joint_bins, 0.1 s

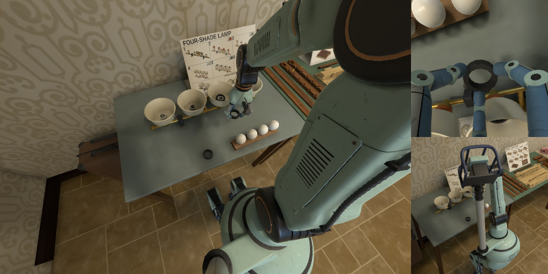R joints 14 3 121 3 46 -60, 347 -85 129, -1 0 -100, 71 70 0, 41, tips 0 -27 146, 25 15 146, -25 15 146. Torso joints 196. Base. Head -22 62. Camera 36 186 625, 44 -18 -88, -38 -93 0

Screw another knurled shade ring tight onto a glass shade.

120 126 124 128 134 98 48 128 128 128 128 128 128 128 128 128 128 128 128 128 128 128
